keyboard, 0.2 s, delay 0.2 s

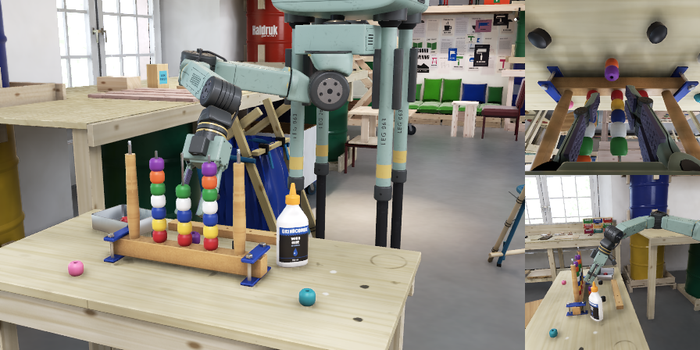R -138 315 1069, -20 85 -49, 92 0 -38, 41. Camera 414, 0 23 97, 100 0 0

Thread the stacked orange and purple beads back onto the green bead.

-
